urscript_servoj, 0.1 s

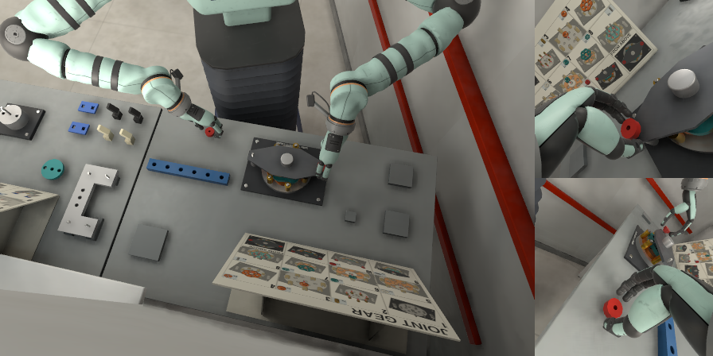R joints 58 75 -81 135 56 -42 39, 336 -152 24, 0 0 -100, 50 87 0, 36, tips 13 15 104, 20 64 106, 5 63 105. L joints 74 60 -77 112 66 -63 80, 511 130 81, 0 -4 -100, -94 34 -1, 34, tips 12 -16 104, 20 -63 105, 6 -63 105. Torso joints 269. Base. Camera 851 -31 924, -36 2 -93, 13 99 -3
servoj([1.0058, 1.3135, -1.4190, 2.3597, 0.9759, -0.7292, 0.6884]) # right
rq_move(142) # right
set_thumb([0.013, 0.015, 0.104]) # right
set_index([0.020, 0.064, 0.106]) # right
set_middle([0.005, 0.063, 0.105]) # right
servoj([1.2906, 1.0477, -1.3474, 1.9514, 1.1500, -1.1034, 1.3912]) # left
rq_move(146) # left
set_thumb([0.012, -0.016, 0.104]) # left
set_index([0.020, -0.063, 0.105]) # left
set_middle([0.006, -0.063, 0.105]) # left
set_torso([0.269])
set_base([0.000, 0.000, 0.0000])

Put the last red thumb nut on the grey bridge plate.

servoj([0.9949, 1.3034, -1.4254, 2.3446, 0.9662, -0.7159, 0.6709]) # right
set_thumb([0.013, 0.015, 0.105]) # right
set_index([0.020, 0.063, 0.106]) # right
set_thumb([0.013, -0.016, 0.104]) # left
set_middle([0.006, -0.062, 0.105]) # left
set_base([0.000, 0.000, -0.0001])
